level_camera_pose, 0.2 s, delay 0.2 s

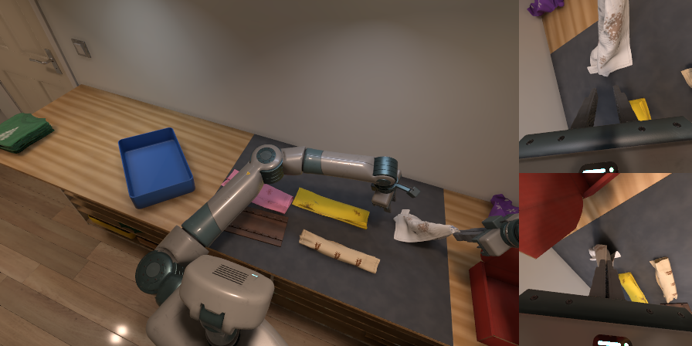R 622 714 416, -1 88 48, -86 24 -46, 3. L 497 798 587, 47 87 18, -46 41 -79, 35. Base. Camera 1820, 3 74 67, 100 -3 0
R655678354499588548414524454003 L624700397547587518454541421035 B500500500

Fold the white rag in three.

R655678355499588548415524454005 L624699397547587518454541421035
